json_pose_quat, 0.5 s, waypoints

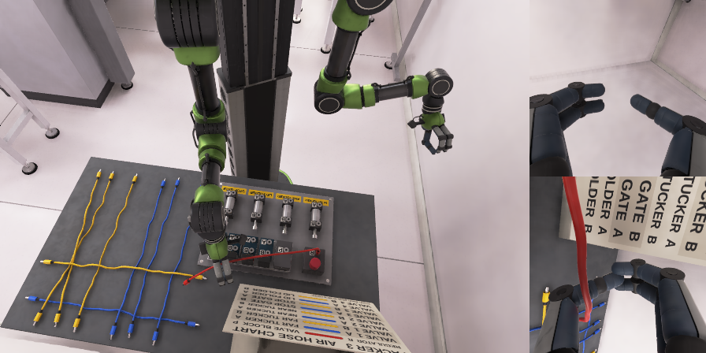R 500 -327 188, 73 -7 -68, 68 -7 73, 0, tips 0 -1 126, 12 2 129, -12 1 129. L 384 479 244, 87 -17 -47, -44 21 -88, 31, tips 0 24 129, 12 -24 130, -12 -24 130. Base. Camera 697 -314 1073, -46 21 -86, 38 92 2
{"right": {"position": [0.500, -0.327, 0.188], "rotation": [0.296, 0.678, 0.616, 0.270], "gripper": 0.000, "thumb": [0.000, -0.001, 0.126], "index": [0.012, 0.002, 0.129], "middle": [-0.012, 0.001, 0.129]}, "left": {"position": [0.384, 0.479, 0.244], "rotation": [0.352, -0.504, 0.694, -0.376], "gripper": 0.031, "thumb": [0.000, 0.024, 0.129], "index": [0.012, -0.024, 0.130], "middle": [-0.012, -0.024, 0.130]}, "base": [0.000, 0.000, 0.000]}

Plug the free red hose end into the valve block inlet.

{"right": {"position": [0.495, -0.386, 0.122], "rotation": [0.222, 0.691, 0.654, 0.212], "thumb": [0.000, 0.009, 0.118], "index": [0.012, -0.007, 0.123], "middle": [-0.012, -0.008, 0.123]}, "left": {"thumb": [0.000, 0.024, 0.130]}, "base": [0.000, 0.000, -0.001]}
